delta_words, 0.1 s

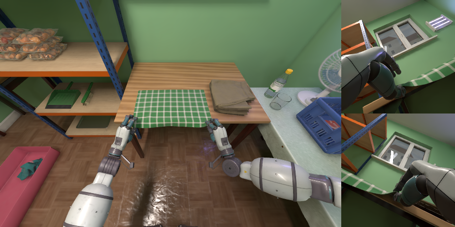R 225 604 404, -25 33 91, -7 -94 32, 0, tips 21 44 154, 29 62 155, 3 61 155. L -211 593 399, 24 34 91, -9 94 -33, 42, tips 22 -24 154, 30 -86 154, 6 -86 155. Base. Head 0 52. Camera 1386, 0 78 62, 100 0 0

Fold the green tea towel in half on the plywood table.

R right 0 tipaway 0t504538482i499475487m504487493 L left 1 down 3 near 1 close 9t500495500i500504500m500505500 B500500500
